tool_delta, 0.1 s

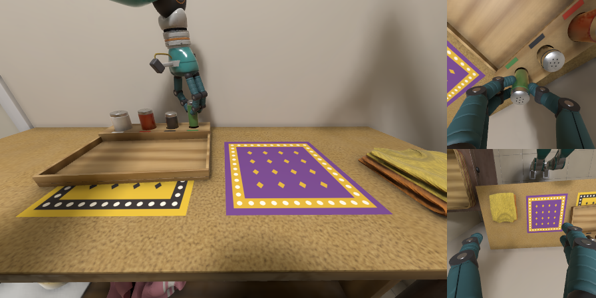R 284 -182 213, 0 100 0, -100 0 0, 126, tips 0 -75 146, 12 74 147, -12 74 147. L -93 103 440, 9 99 8, -77 1 64, 19, tips 0 19 145, 12 -17 146, -12 -18 146. Base. Head 0 29. Camera 1043, 0 48 88, 100 0 0

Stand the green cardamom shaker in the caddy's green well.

R500500500 L502500513500500500485t500477489i500519492m500519493 B500500500 E500500
